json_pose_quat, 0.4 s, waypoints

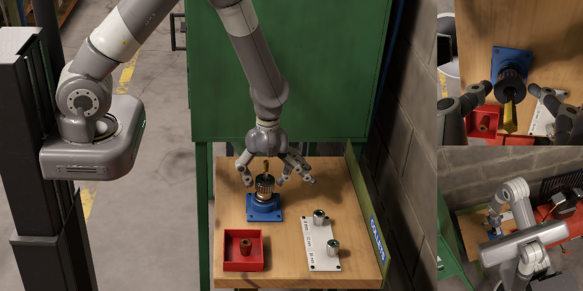R 486 106 105, 1 0 -100, 99 12 1, 61, tips 0 -43 176, 30 123 158, 0 41 178, -30 124 158. Camera 420 -1082 1028, -4 82 -56, 100 5 0
{"arm": {"position": [0.486, 0.106, 0.105], "rotation": [0.003, 0.663, 0.749, 0.001], "gripper": 0.061, "thumb": [0.000, -0.043, 0.176], "index": [0.030, 0.123, 0.158], "middle": [0.000, 0.041, 0.178], "ring": [-0.030, 0.124, 0.158]}}

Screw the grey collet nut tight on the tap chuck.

{"arm": {"rotation": [0.001, 0.258, 0.966, 0.000], "gripper": 0.062, "thumb": [0.000, -0.044, 0.176], "index": [0.030, 0.124, 0.157], "middle": [0.000, 0.042, 0.178]}}
